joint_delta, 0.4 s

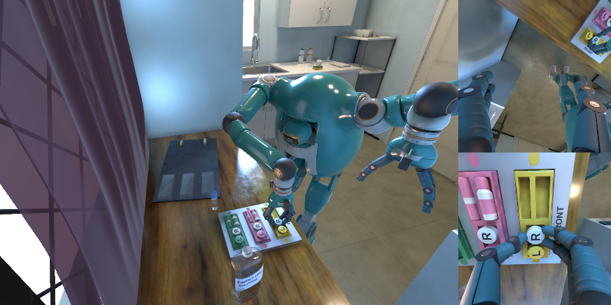R joints 101 10 -79 73 -99 83 110, 430 137 44, -2 0 -100, -89 45 1, 22, tips 0 -20 145, 12 19 146, -12 19 146. L joints 56 123 -24 120 -58 87 -61, 340 398 303, 0 0 -100, 0 -100 0, 126, tips 0 75 145, 12 -74 147, -12 -74 147. Torso joints 430. Base. Camera 935 433 689, -57 -63 -53, -73 68 -2

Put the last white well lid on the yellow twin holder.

R499499499497500498498505t500497500i500503500m500502500 B500500500
